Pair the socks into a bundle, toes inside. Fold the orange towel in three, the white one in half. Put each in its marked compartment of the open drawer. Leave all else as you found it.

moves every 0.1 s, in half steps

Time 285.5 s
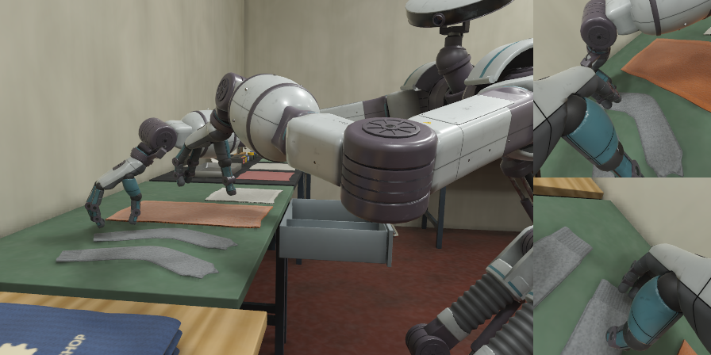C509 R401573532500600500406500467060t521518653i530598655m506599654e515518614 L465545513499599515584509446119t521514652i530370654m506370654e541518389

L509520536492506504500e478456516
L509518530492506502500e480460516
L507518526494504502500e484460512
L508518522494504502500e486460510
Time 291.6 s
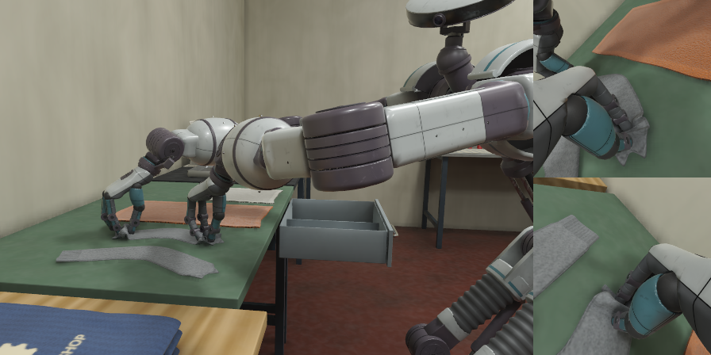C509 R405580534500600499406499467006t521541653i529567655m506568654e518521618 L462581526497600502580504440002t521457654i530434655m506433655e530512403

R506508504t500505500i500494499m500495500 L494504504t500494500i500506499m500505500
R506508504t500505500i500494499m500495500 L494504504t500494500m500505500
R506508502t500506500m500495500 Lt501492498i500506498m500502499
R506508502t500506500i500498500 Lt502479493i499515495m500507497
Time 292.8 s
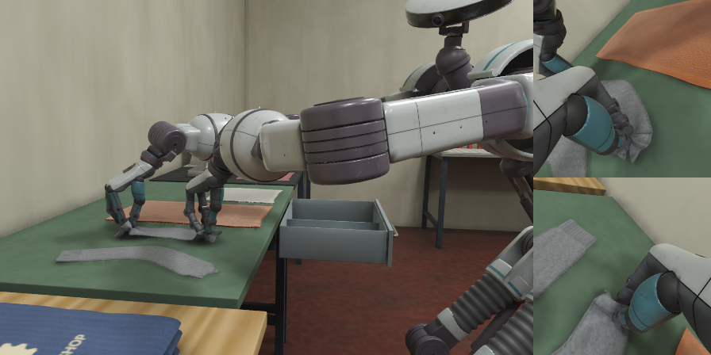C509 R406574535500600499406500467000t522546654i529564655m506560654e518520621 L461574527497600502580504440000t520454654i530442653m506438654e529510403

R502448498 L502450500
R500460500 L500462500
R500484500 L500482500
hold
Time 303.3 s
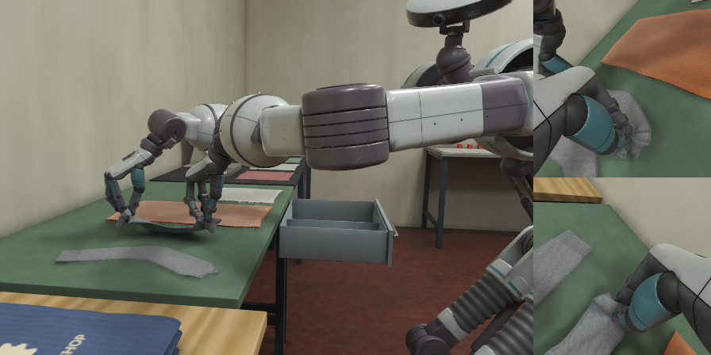C509 R407567535500600499406500467000t522546654i529564655m507560654e518515621 L461567526497600502580504440000t519454654i529442653m506438654e529505402

hold
hold
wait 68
R498490484 L498490482500504500500
R499478466500504500500 L497478460500506502500
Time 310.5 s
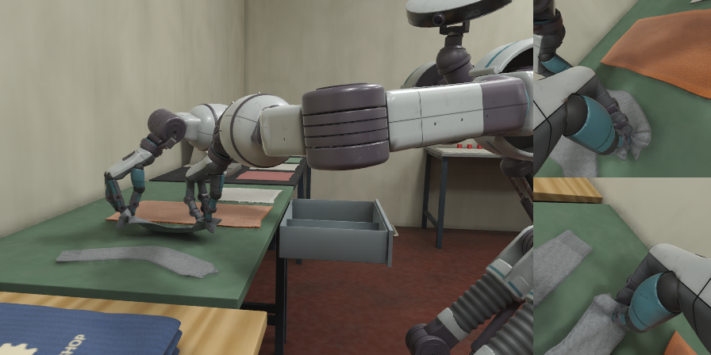C509 R406566534500600499406500467000t522546654i529564655m507560654e517515621 L461567526497600502579504439000t519454654i529442653m506438654e529505402

R497466442500506500500 L495466434502506502500e531476449
R498460428502508498500 L496460422502506502500e541474437
R498458424502508498500 L494456414502508500500e545474437
R496458424502508498500 L494458414502510500500e547478439
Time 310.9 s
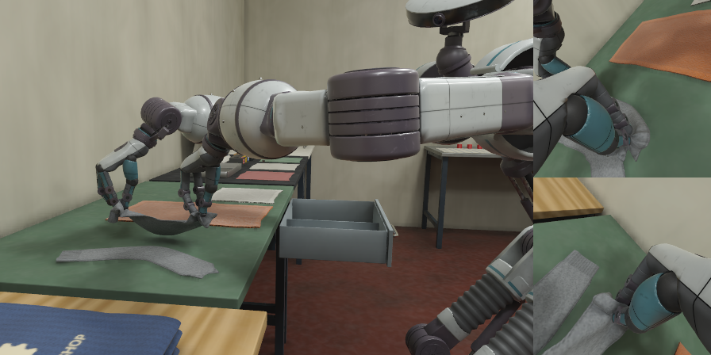C509 R406558521501600500404501472000t522546654i529564655m507560654e513511611 L460559510495600503576506436000t519454654i529442653m506438654e537500390

R494474426500508500500 L492472414502508500500e547486443
R494490426500506500500 L490490418502506500500e547496447
R491518436500504500500 L488518430502504500500
R491544446 L489544444500502500500
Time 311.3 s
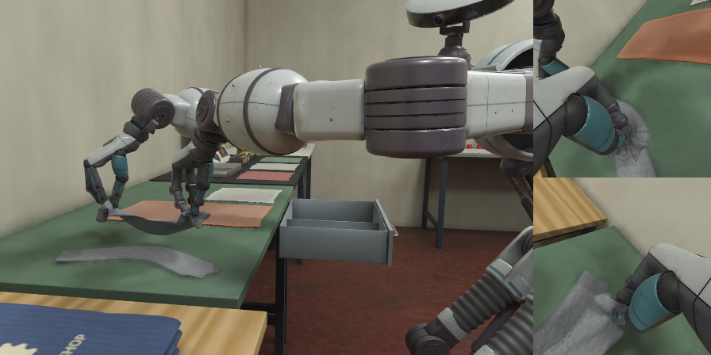C509 R405556506502600500403502476000t522546654i529564655m507560654e508509598 L458556493495600505573507432000t519454654i529442653m506438654e546499379

R491562460500502500500e493522458 L489560458
R489562468e495520462 L489562464
R491562468e497524462 L491562468
R493562468 L493560468
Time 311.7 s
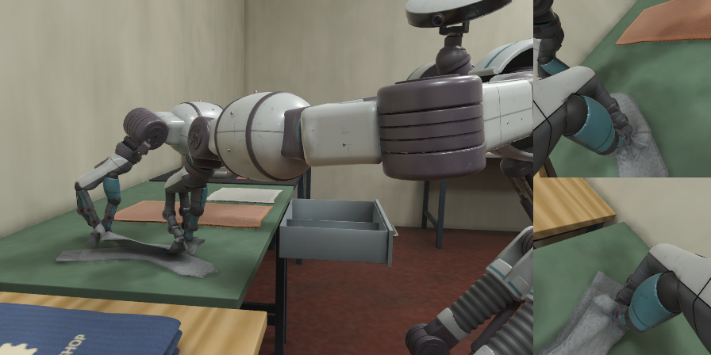C509 R403569498502600500403502477000t522546654i529564655m507560654e507514589 L456569485495600505573507432000t519454654i529442653m506438654e550504376

R493554470 L493554470
R492542478 L495544476
R496526488 L496526486
R500508496
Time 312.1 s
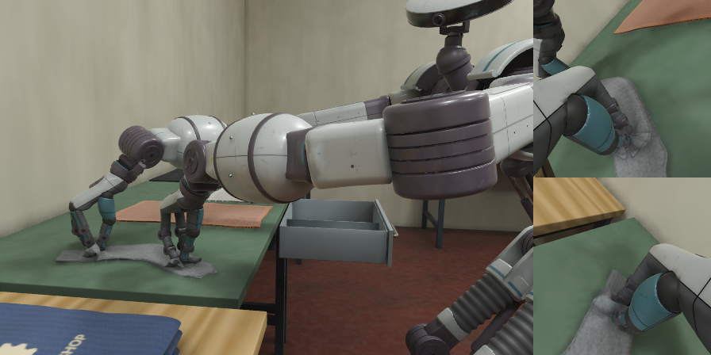C509 R402578493502600500403502477000t522546654i529564655m507560654e507519583 L455578480495600505573507432000t520454654i529442653m506438654e552509375

hold
hold
hold
hold
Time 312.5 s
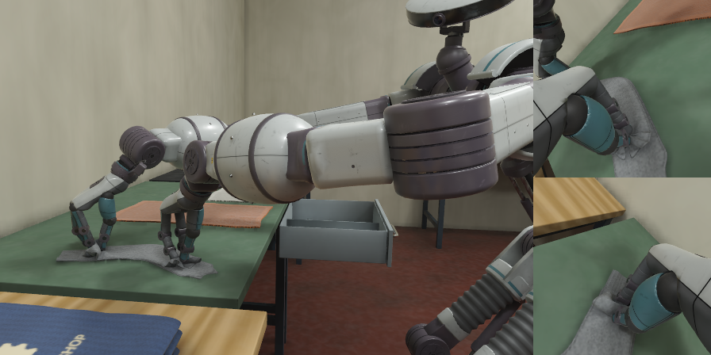C509 R402578493502600500403502477000t522546654i529564655m507560654e507519583 L455578480495600505573507432000t520454654i529442653m506438654e552509375

hold
hold
R500500500
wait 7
R486498498i499475489 L510496490
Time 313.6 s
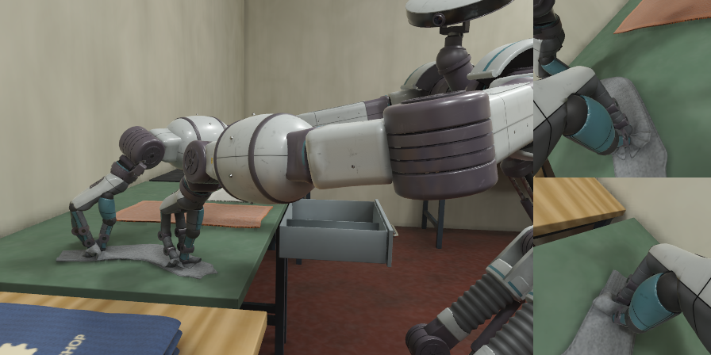C509 R401578493502600500403502477000t522546654i529563655m507560654e507519583 L455578480495600505573507432000t520454654i529442653m506438654e552509375

R472494493t503525490i500485494m500498498 L520494480t504475490i500509495m500503497e520488480
R468492491t500498498i500510500m499513500 L523492476t503502498i501484503m500482501
R474492493t499477499i500531501m499536501 L520494480t502523500i501468502m500469501
R482496498t499470500i499535499m499534502 L514494488t502529502i501466502m501466501
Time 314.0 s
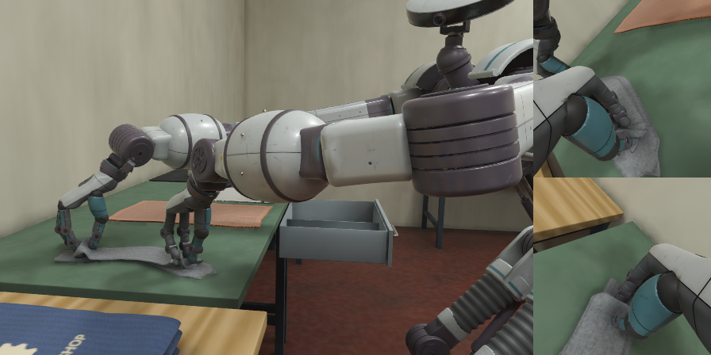C509 R396576491502600500403502477029t521533653i530582656m506584655e507517576 L459577476495600505573507432027t522464653i531419656m506415655e556507371

R488498500t500474500m500520500 L508496492t500527501i499480499m500479499
R494500500t500489500m500509499 L504498496i499487499m500492499
Rt500498500
hold
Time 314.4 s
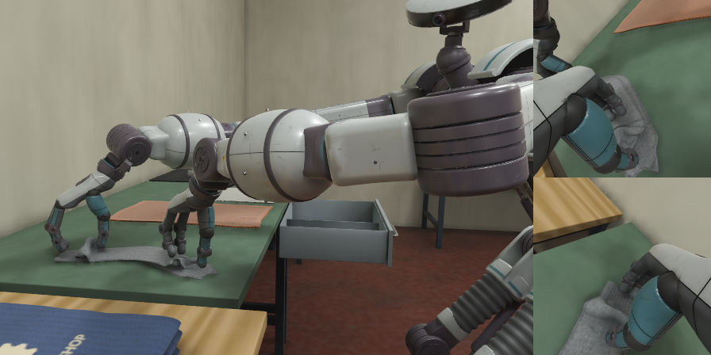C509 R394576491502600500403502477062t521516653i530599654m506599654e506517574 L460577475495600505573507432061t522483653i530401655m506401655e557507370

R500500500
hold
R500502500 L500502502
R500510504502500500500 L500510504
R502518506 L500518508
R502520506 L500522506
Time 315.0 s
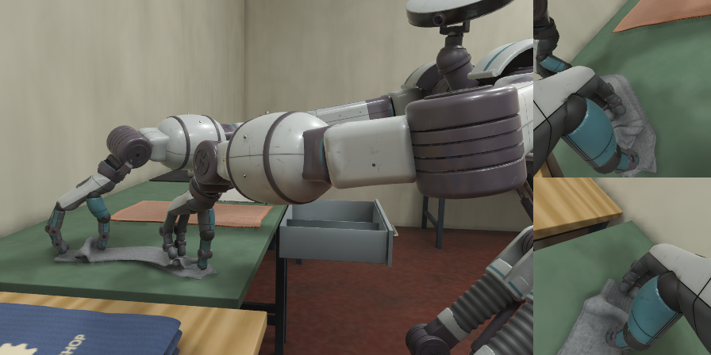C509 R395578492502600501403502477062t521517653i530599654m506599654e507518574 L460578476495600505573507432062t522483653i530401655m506401655e557508371

R500518504 L500518502
L500510500
hold
hold
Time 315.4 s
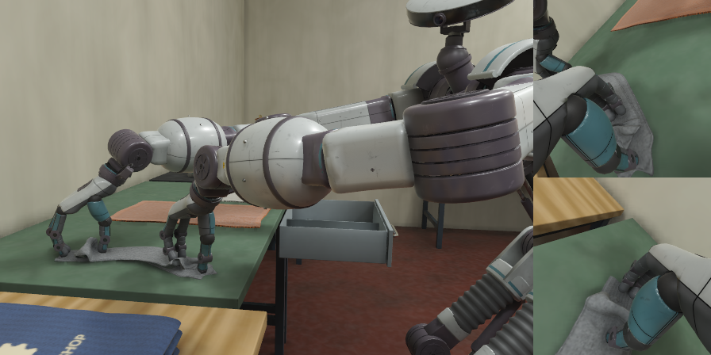C509 R395579492502600501403502477062t521517653i530599654m506599654e507519574 L460580476495600504573507432062t521483653i530401655m506401655e556509371

hold
R502506500t500503500i500498500m500499500 L498506502t500497500i500502500m500502500
R504508500t500506500i500495500m500495500 L496506504t500493500i500505500m500505500
R506508502 L494506504i500505500m500505500
R506508502t500505500i500495500m500495500 L494506504i500506500m500505500
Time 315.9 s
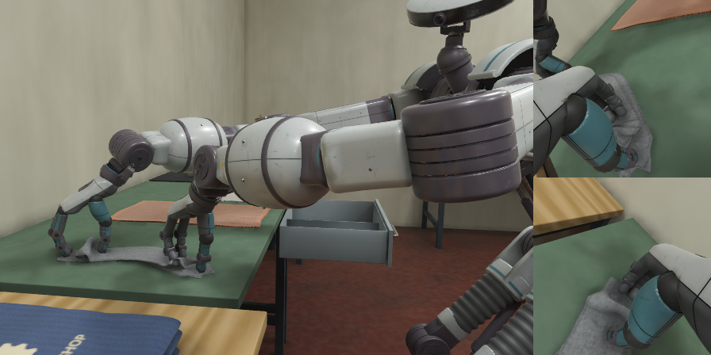C509 R396579492502600500403502477055t521520653i529596654m506595654e507519575 L460580477495600504573506432054t521479653i530405655m506405655e556509372

R504508500t500504500i500495500m500496500 L492506504t500496500i500506500m500505500
R504508500t500504500i500495500m500496500e500496508 L492506506t500496500i500506500m500505500
R506508500t500504500i500496500m500496500 L494506506t500496500i500506500m500505500
R506508502t501504500i500496500m500496500 L494506506t500496500i500507500m500505500
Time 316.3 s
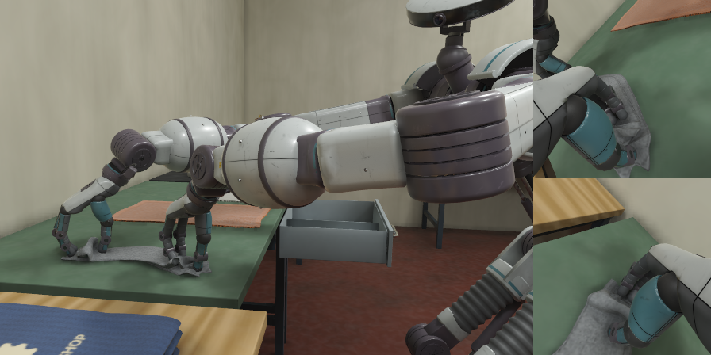C509 R397579493502600501403502477045t521525653i529590654m506590654e507518577 L459580478495600504573506432044t521476653i530412655m506411655e555509373

R504508502t501504500i500496500m500496500 L494506504t500495500i500507500m500505500
R504508502t501504500i500496500m500496500 L494506504t500495500i500507500m500505500
R506508502t500504500i500496500m500496500 L494506504t500495500i500507500m500505500
R506508502t500504500i500496500m500496500 L494506504t500495500i500507500m500505500
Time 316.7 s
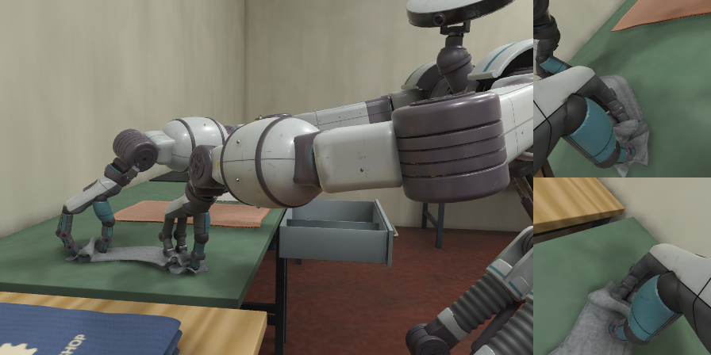C509 R398579493502600501403502477036t521529653i529586654m506585654e507519579 L458580479495600504573506432031t521471653i530421655m506417655e554509374

R506508502t500504500i500496500m500496500 L494506504t500495500i500507500m500505500
R506508500t500504500i500496500m500496500 L494506504t500494500i500508499m500505500
R504508500t500504500i501496500m500496500 L494506506t501494500i500508499m500505500
R504508500t500504500i501495500m500496500 L494506506t501494500i500507500m500505500
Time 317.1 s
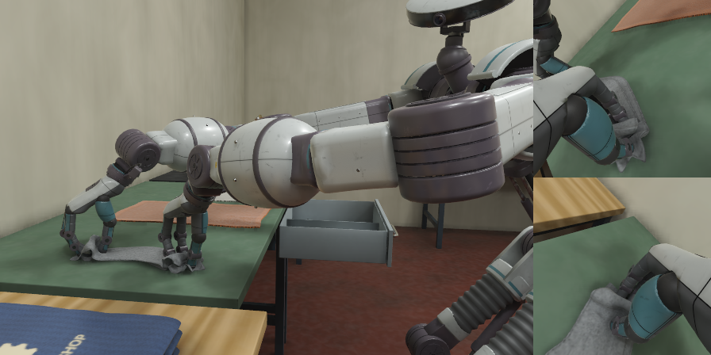C509 R399579493502600501403502477026t521534653i530581654m506580654e507519580 L457580480495600504573507432018t521465654i530429655m506424655e553509375

R506508502t500504500i500495500m500496500 L494506504t500494500i500506500m500505500
R506508502t500504500i500495500m500495500 L494506504t500494500i500507500m500505500
R506508502t501504500i500495500m500495500 L494506506t500493500i500507499m500506500
R504508502t500504500i500495500m500495500 L494506506t500493500m500506500
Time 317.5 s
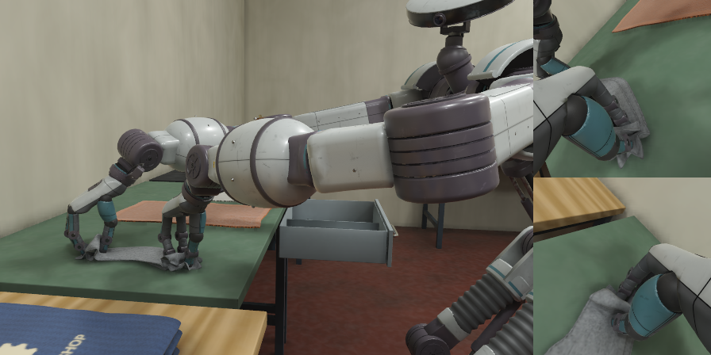C509 R401579494502600501403502477015t521539653i530575655m506575654e507519582 L456580481495600505573507432007t521460654i530436655m506430655e552510376

R504508502t500504500i500495500m500495500 L494506504t500497499m500506499
R506508500t500504500i500494500m500495500 L494506504m500507499e496494502
R506508500t500504500i500494500m500495500 Li500503499m500506499
R504508502t500504501i500493500m500494500 Lt501489498i500506498m500502499
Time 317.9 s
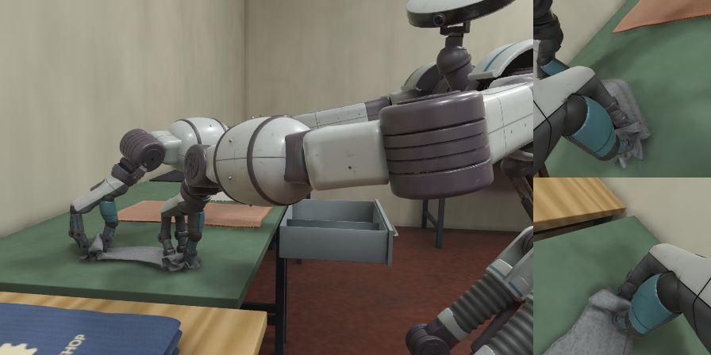C509 R402579494501600500403501477006t521543653i530570655m506570655e507520583 L455580482495600504573507432005t521462654i530437655m506436655e550509376

Rt500504500i500492499m500494499 Lt502476493i499513495m501504497
R502510500t500501500i500494499m500493499 Lt504465488i498521491m501508495
Rt500504499m500495499 Lt504462485i498524489m501511494
R502508500t502516495i499488496m501494497 L500504500
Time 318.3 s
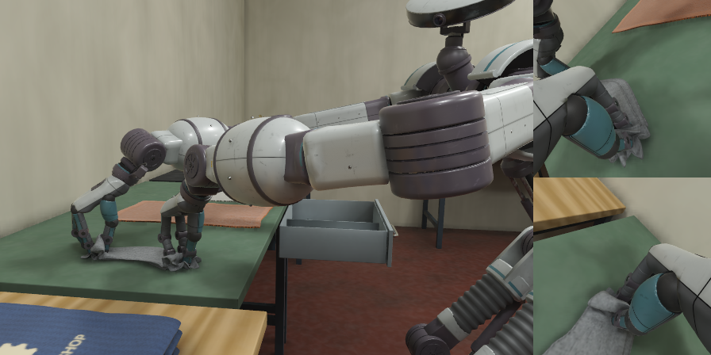C509 R402579494501600500403501477004t521542654i530567656m505566656e508520583 L455580482495600504573507432002t521459654i530438655m506435655e551509376

R500496500t503529490i498480492m501491495 L500492500
R500480500t504538485i498474489m501488493 L498476500m500511494
R500462500i499475489 L498458500
R500450500m502487493e496470506 L500450500t505462485m501511494
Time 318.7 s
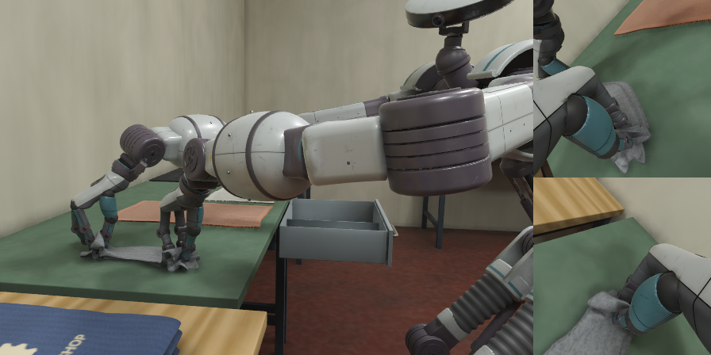C509 R402576494502600501403502477002t521543654i530565656m505566656e507518584 L454576482495600505573507432001t521459654i529438655m505436654e551507376

R500452500t505538484i499475488m502486493 L502454500
R500464500 L502466500
R500482500 L500482500m501511495
hold
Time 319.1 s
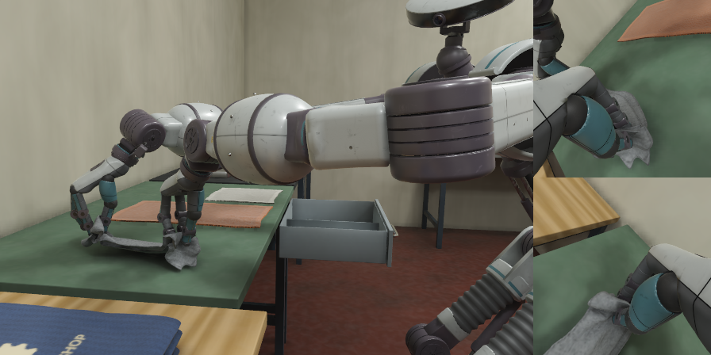C509 R402568494502600501403502477002t521544654i529565656m506567656e507514585 L455568482495600505573507432001t521458654i529438655m506436654e551504375

hold
hold
hold
hold
L500522500
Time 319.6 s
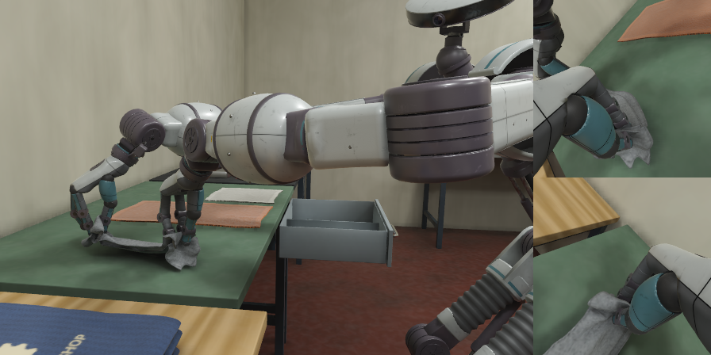C509 R402568494502600501403502477002t520544654i529565656m506567656e507514585 L455569482495600505573507432001t521458654i529438655m505437654e551504375

L498542500e500514502
L498552500e498518504
L498544500e500516502
L502530500
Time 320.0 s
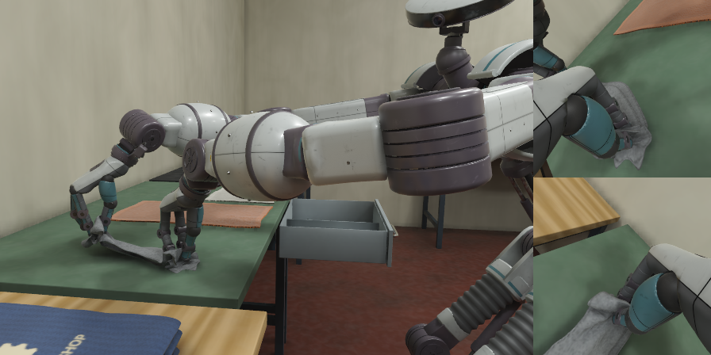C509 R402568494502600501403502477002t520544654i529565656m506567656e507514585 L454579482495600505573506432001t521458654i529438655m505437654e551508376

L500510500500500502500
hold
hold
hold
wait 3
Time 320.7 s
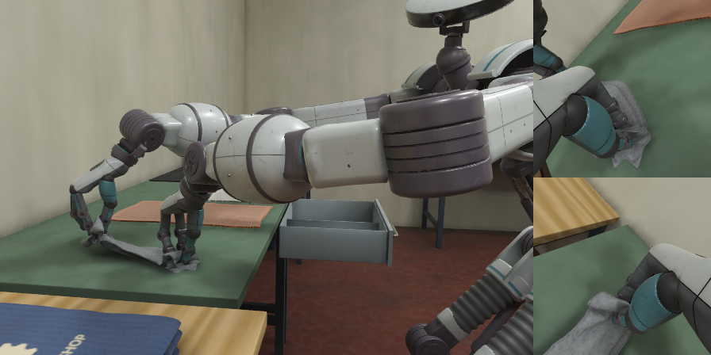C509 R402568494502600501403502477002t520544654i529565656m506567656e507514585 L454579482495600504573507432001t521458654i529438655m505437654e551508376

hold
L506494494
L512488488t503474490i500511495m501501497
L514486486t501501498i501486501m500486500
L512490490t500522500i500469501m500473501
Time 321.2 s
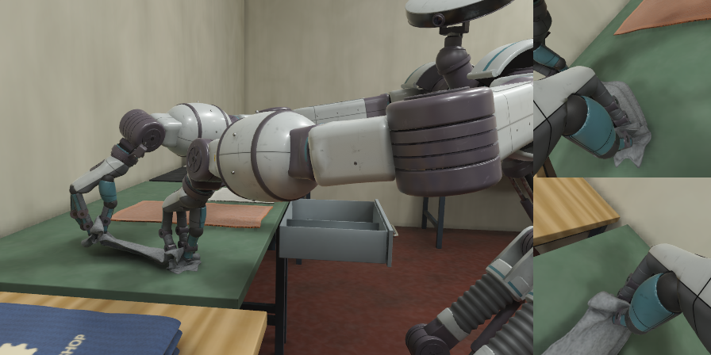C509 R402568494502600501403502477002t520544654i529565656m506567656e507514585 L456577480494600504573507432003t521456653i530434655m506431654e553507374

L508494494t500528500i499467499m500469500
L504496496t500523500m500479500
L502498496t500509499m500490499
Lt500502500m500497500
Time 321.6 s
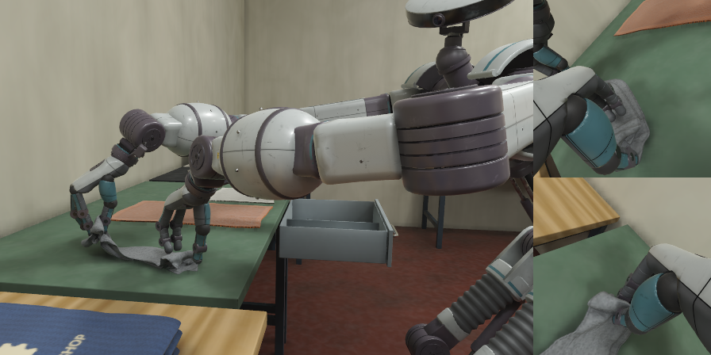C509 R402568494502600501403502477002t520544654i529565656m506567656e507514585 L457576479494600505573507432061t521483653i530401655m505402654e554507373

hold
hold
hold
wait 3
L500512500
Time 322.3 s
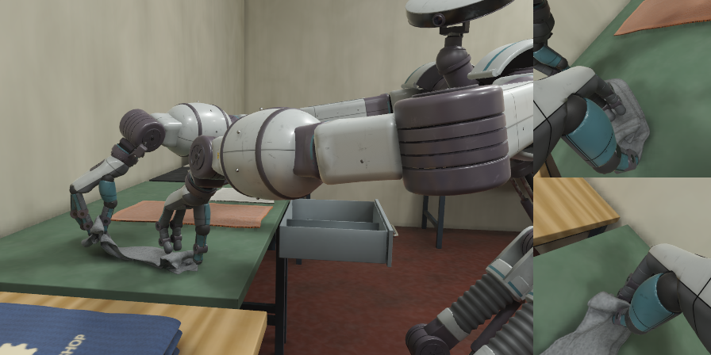C509 R402568494502600501403502477002t520544654i529565656m506567656e507514585 L457576479494600505573507432062t521483653i530401654m505401654e554507373

L500524500
L500530500500500498500
L500522500
L502512500
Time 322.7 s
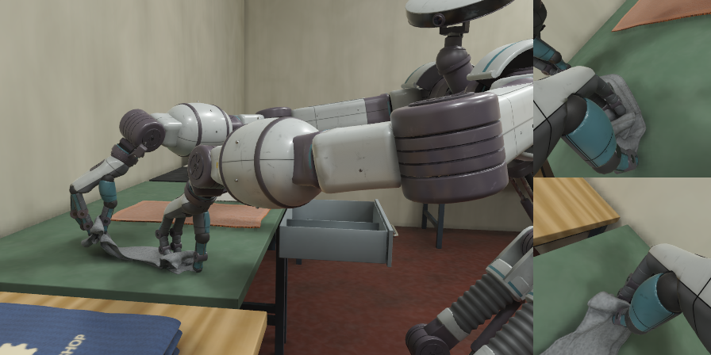C509 R402568494502600501403502477002t520544654i529565656m506567656e507514585 L457580479495600504573506432062t521483653i530401654m505401654e554509374

L502508500
hold
hold
L498508502t501496500i500503500m500503500
L496508504t501494500i500505500m500505500
